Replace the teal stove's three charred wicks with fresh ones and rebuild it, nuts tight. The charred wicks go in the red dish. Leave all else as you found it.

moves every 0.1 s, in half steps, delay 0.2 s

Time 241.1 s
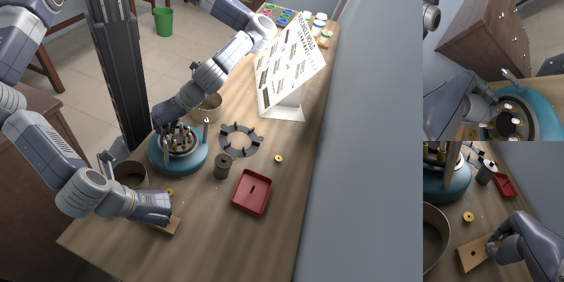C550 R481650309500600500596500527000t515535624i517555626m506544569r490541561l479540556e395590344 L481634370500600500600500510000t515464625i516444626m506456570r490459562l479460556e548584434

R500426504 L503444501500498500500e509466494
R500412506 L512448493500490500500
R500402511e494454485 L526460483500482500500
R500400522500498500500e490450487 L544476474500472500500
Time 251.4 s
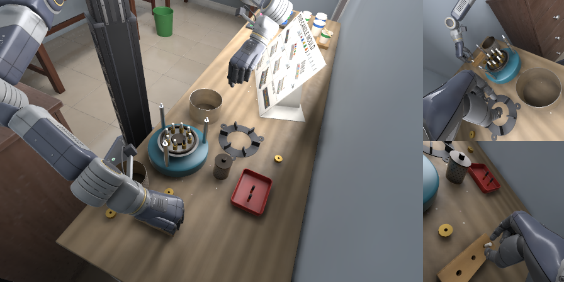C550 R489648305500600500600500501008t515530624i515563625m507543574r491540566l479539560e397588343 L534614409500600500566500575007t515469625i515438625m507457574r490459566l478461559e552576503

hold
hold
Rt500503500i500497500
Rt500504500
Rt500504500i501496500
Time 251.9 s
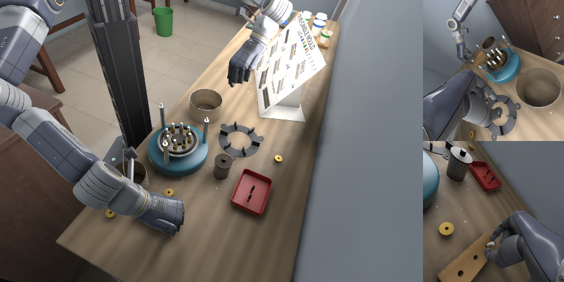C550 R489650306500600500600500501007t515531624i515563625m507543574r491540566l479539560e398589343 L534614409500600500566500575007t515469625i515438625m507457574r490459566l478461559e552576503

Rt500504500i501496500
Rt499504500i500496500
Rt500504500i500496500
Rt500502500
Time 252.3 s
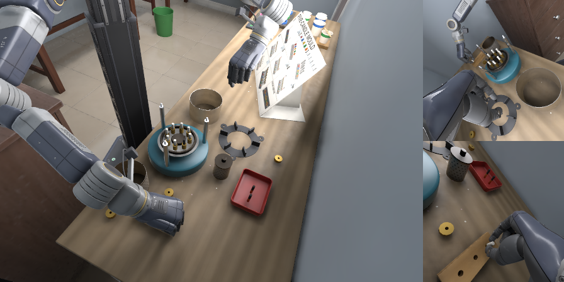C550 R489650306500600500600500501000t515536624i516558625m507543574r491540566l479539560e398589343 L534614409500600500566500575007t515469625i515438625m507457574r490459566l478461559e552576503

R498500501t501502499i501497499m500500499r499500499l500500499
Rm500500497r499500497l500501498
Rt500505499i500496499r500500497l501500497
Rm500500497l501501498
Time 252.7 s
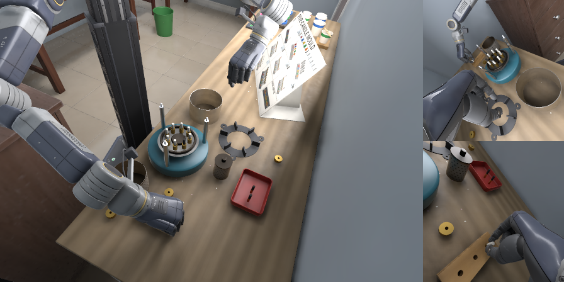C550 R489650305500600500600500501000t515536624i516556625m507543574r490540566l478539559e398589343 L534614409500600500566500575007t515469625i515438625m507457574r490459566l478461559e552576503

Rr500501498l500501498
hold
hold
hold
hold
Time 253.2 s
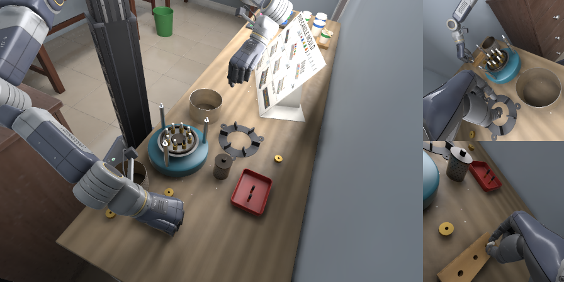C550 R489650305500600500600500501000t515537625i516557626m507543570r490541562l478540556e398589343 L534614409500600500566500575007t515469625i515438625m507457574r490459566l478461559e552576503

hold
R498502501
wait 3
L487486488500490500500
L474476472500478500500
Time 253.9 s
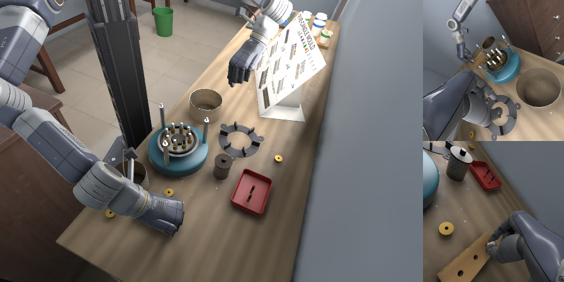C550 R489650305500600500600500501000t515537625i516556626m507543570r490541562l478540556e398589343 L534614409500600500566500575007t515469625i515438625m507457574r490459566l478461559e552576503

L465478460500470500500e517472472
L460486453500464500500e519468467
L460490453500462500500e520466464
L461494455498462501500
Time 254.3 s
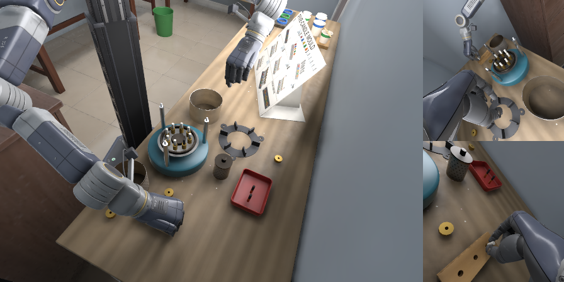C550 R489650305500600500600500501000t515537625i516556626m507543570r490541562l478540556e398589343 L529610404500600500555500584007t515469625i515438625m507457574r490459566l478461559e555572499

L464496456498464501500
L464496458500464500500
L464496458500462500500
L464498458500462500500
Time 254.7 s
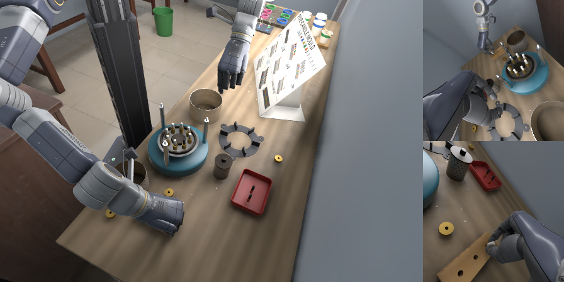C550 R489650305500600500600500501000t515537625i516556626m507543570r490541562l478540556e398589343 L521609393500600500530500595007t515469625i515438625m507457574r490459566l478461559e559565490

L465500460500462500500
L466500462498462501500
L466500462498462501500
L468502461500462500500e489486401
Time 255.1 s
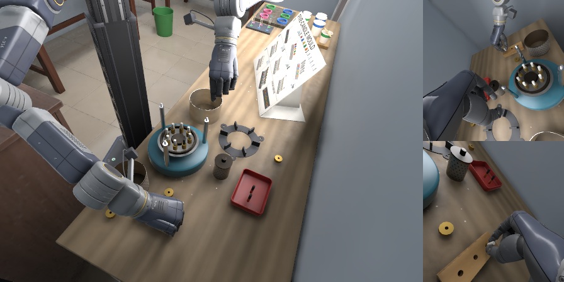C550 R489650305500600500600500501000t515537625i516556626m507543570r490541562l478540556e398589343 L514609384500600501502499600007t515469625i515438625m507457574r490459566l478461559e562560474

L467504459500462500500e481488398
L465506460500462500500e476496400
L465510460500464500500e468500403
L465516460499464498500
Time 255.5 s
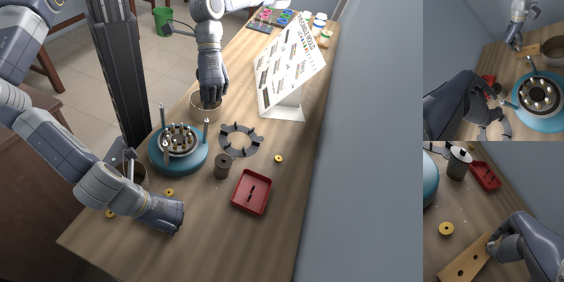C550 R489650305500600500600500501000t515537625i516556626m507543570r490541562l478540556e398589343 L507609375500600500474500597007t515469625i515438625m507457574r490459566l478461559e560557453

L465524460499462498500
L468530463500462500500
L473542470500464500500
L480550478498468501500e461530451
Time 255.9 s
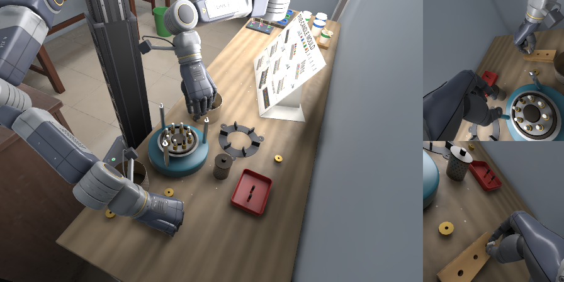C550 R489650305500600500600500501000t515537625i516556626m507543570r490541562l478540556e398589343 L500613366500600500448500585007t515469625i515438625m507457574r490459566l478461559e551559432

L489548489498478501500e473522470
L497538497500490500500
L499522503500496500500
hold
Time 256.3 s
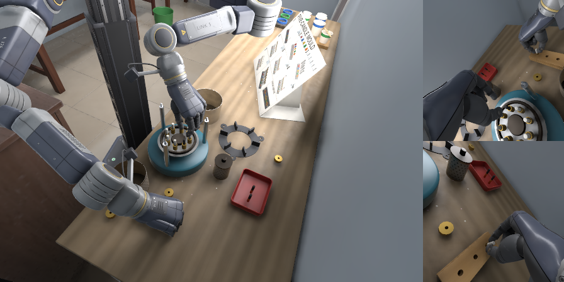C550 R489650305500600500600500501000t515537625i516557626m507543570r490541562l478540556e398589343 L495623360500600500430500571007t515469625i515438625m507457574r490459566l478461559e543564420

hold
hold
L501510502
L499522503
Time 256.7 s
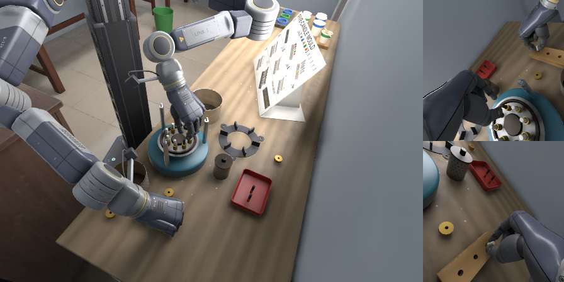C550 R489650305500600500600500501000t515537625i516557626m507543570r490541562l478540556e398589343 L495626360500600500429500570007t515469625i515438625m507457574r490459566l478461559e542566420

L499526503
L499526503
L499524503
L501518502
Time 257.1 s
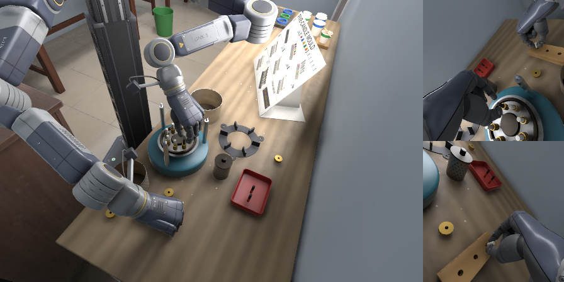C550 R489650305500600500600500501000t515537625i516557626m507543570r490541562l478540556e398589343 L495631360500600500429500570007t515469625i515438625m507457574r490459566l478461559e542568420

L501510502
hold
hold
Lt500495500i500503501
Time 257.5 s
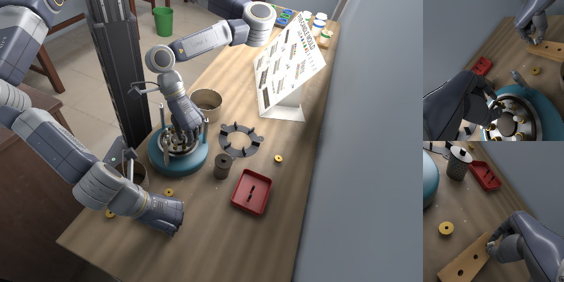C550 R489650305500600500600500501000t515537625i516557626m507543570r490541562l478540556e398589343 L495634360500600500429500570007t515469625i515438625m507457574r490459566l478461559e542571420

Lt500494500
Lt500494500i500505500
Lt500494500i501507500
L499500503t500495500i501507500
Lt500498499i500504499
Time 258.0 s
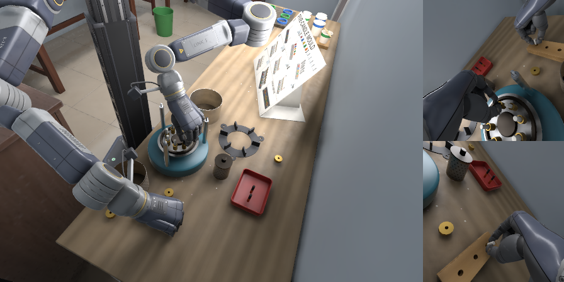C550 R489650305500600500600500501000t515537625i516557626m507543570r490541562l478540556e398589343 L495634360500600500429500570000t515464625i516442626m507457574r490459566l478461559e542571420

Lt501495498i501505498m500500499r500500498l501500499
Li501504498m500500497r500500497l501500498
Li501502498
Lm500500497r500500497l500499498
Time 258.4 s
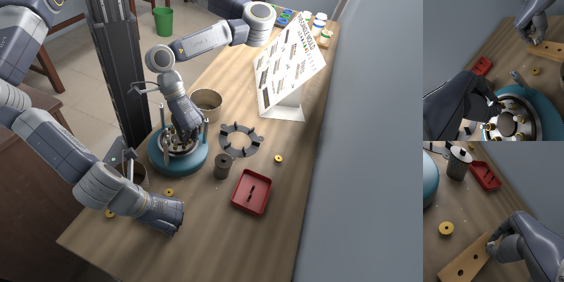C550 R489650305500600500600500501000t515537625i516557626m507543570r490541562l478540556e398589343 L495634360500600500429500570000t515464625i516446626m507457573r490459565l479461559e542571420

hold
hold
hold
L501482502e502488499
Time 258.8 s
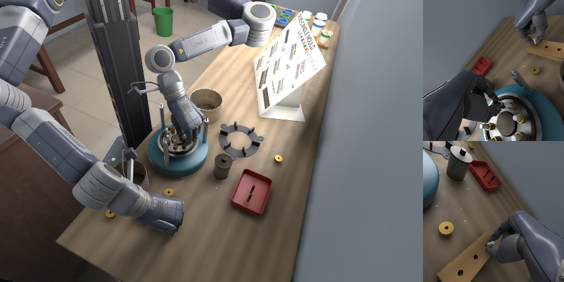C550 R489650305500600500600500501000t515537625i516557626m507543570r490541562l478540556e398589343 L495634361500600500429500570000t515463625i517443626m507457570r490459562l479460556e542571420

L501466502e501478497
L499452503e504476500
R499496503 L500446500e502474499
R499484503 L512452497e509476507
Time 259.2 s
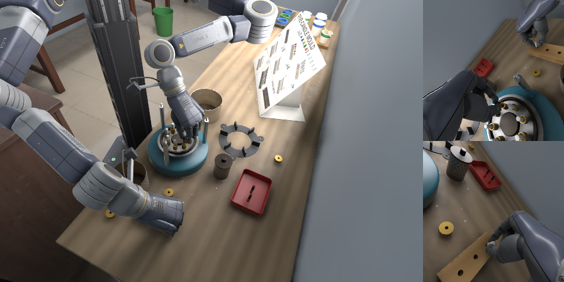C550 R489650305500600500600500501000t515537625i516557626m507543570r490541562l478540556e398589343 L495630360500600500429500570000t515462625i517443626m507457570r490459562l479460556e542568420

R501466502 L526464494500502500500e515482516
R501442504500502500500 L546474486500504500500e524486527
R500424506500506500500e488460485 L567482480500504500500e530486538
R501412514500518500500e479452485 L582488474500506500500e533490545
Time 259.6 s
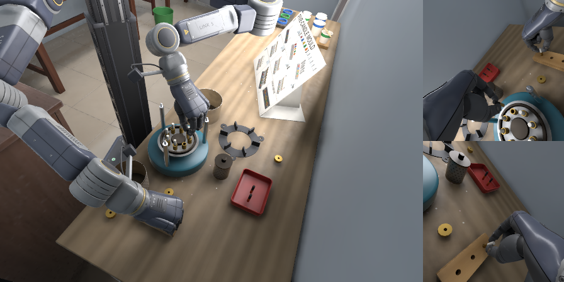C550 R489645305500600500600500500000t515537625i516557626m507543570r490541562l478540556e397588343 L499620359500600500429500571000t515462625i517443626m507457570r490459562l479460556e544563421

R504406526500528500500e473448487 L592492471500506500500e531494546
R506414547500532500500e472448489 L593496470498506501500e526498544
R507430566502534499500e477450492 L593498470497508499500e521502541
R507450579502536499500 L593504470499508498500e516506530
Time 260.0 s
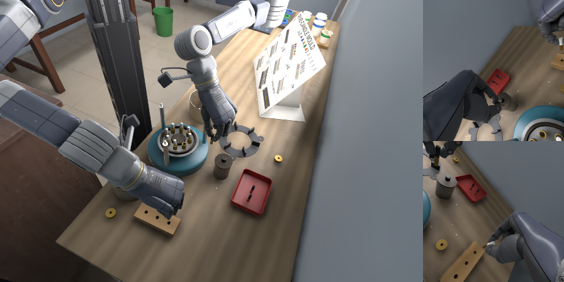C550 R489626309500600499599500485000t515537625i516557626m507543570r490541562l478540556e392578340 L517618353500600501432499574000t515462625i517443626m507457570r490459562l479460556e551561430

R508468585500538500500 L592512471500508500500e511512523
R510482591502538499500 L588526472498508501500e506520515
R512490592502536499500e528486495 L584540473498506501500e504524509
R511498594502536499500e541498495 L569558479499506498500
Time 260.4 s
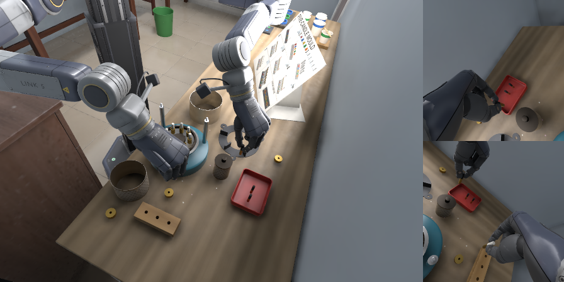C550 R491617326500600499591500459000t515537625i516557626m507543570r490541562l478540556e388567338 L538620345500600501437499578000t515462625i517443626m507457570r490459562l479460556e555562438

R509502593503536501500 L550570485499506498500
R509504589500534500500 L526576490
R509508583500530500500 L509576496498504501500
R507514568502524499500e562506504 L501568502e491532493
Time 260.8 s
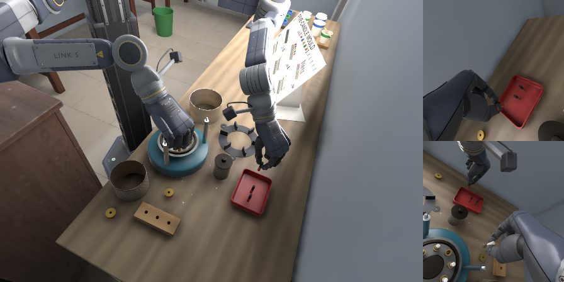C550 R493616346500600500577500436000t515537625i516557626m507543570r490541562l478540556e396565337 L552634341500600501441500580000t515462625i517443626m507457570r490459562l479460556e555568439

R504520554502516499500 L499556503e491526493
R500526532501510502500 L498542501
R499528513 L496530501
R500518504 L496514501
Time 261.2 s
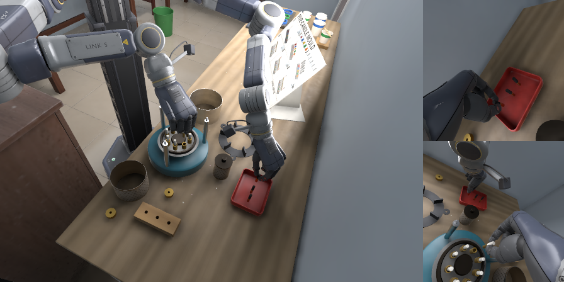C550 R495620360501600500566500425000t515537625i516557626m507543570r490541562l478540556e408566338 L553648341500600500442500581000t515462625i517443626m507457570r490459562l479460556e553576438

hold
R498500501 L498498501
hold
R498500501 Lt501497499i500503499
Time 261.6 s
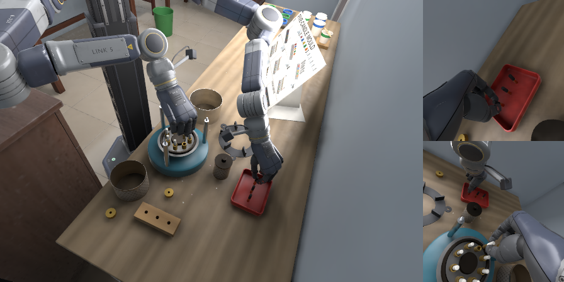C550 R495623360500600500565500424000t515537625i516557626m507543570r490541562l478540556e411569338 L553651340500600500442500581000t515462625i517443626m507457570r490459562l479460556e552579438

R498508501 Lt500499500i500501500
R497516499 Lt500501500i500499500
R497518499 Lt500502500i500498500
R497518499 Lt500503500i500497500
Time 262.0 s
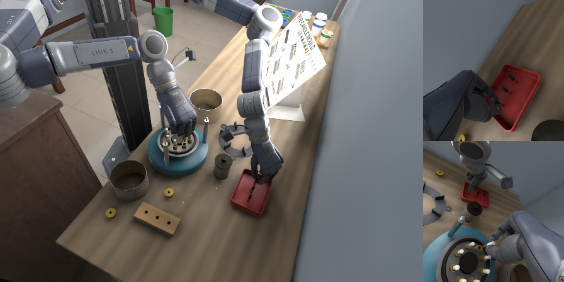C550 R495625360500600500565500424000t515537625i516557626m507543570r490541562l478540556e410569338 L553651340500600500442500581000t515463625i516442626m507457570r490459562l479460556e552579438

R498520501 Lt500504500i500496500
R499520503 L499496503t500505500i499496500m500500502r500500502l500500501
R499518503e503504501 L499488503l500500502
R499518503 L499476503m500500502
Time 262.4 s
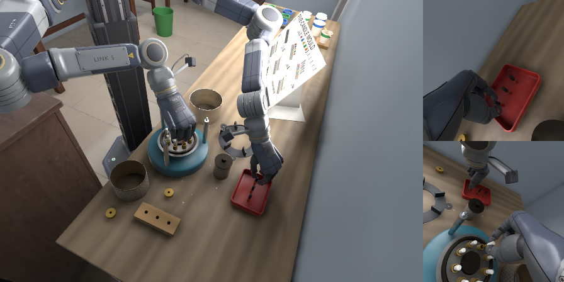C550 R495629360500600500565500424000t515537625i516557626m507543570r490541562l478540556e410572339 L553651340500600500442500581004t515467625i516439626m507457570r490459562l479460556e552579438

R498518501 L498466501m500500502r500500502
R497518503 L498462501m500500502l500501501
L496474501r500500502
R498502501
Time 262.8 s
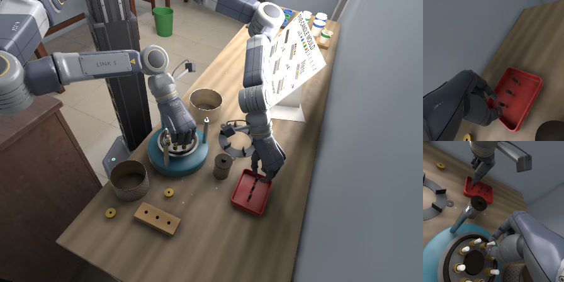C550 R495634360500600500565500424000t515537625i516557626m507543570r490541562l478540556e410573339 L553645340500600500442500581007t515469625i515437626m507457573r491460565l478460558e553577438

R498500501 Lm500500501l501500501
hold
hold
hold
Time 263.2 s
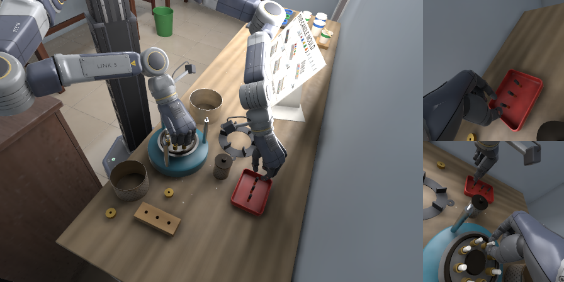C550 R495635360500600500565500424000t515537625i516557626m507543570r490541562l478540556e410574339 L553643341500600500442500581008t515469625i515437626m507457574r491460566l479461559e553575439

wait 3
Lt500501500i500498500m499500501
Lt500510502i500488502m499499512
Lt500525502i501474502m498488532
Lt500535499i504466499m499460545
Lt500531496i507472496m500441535
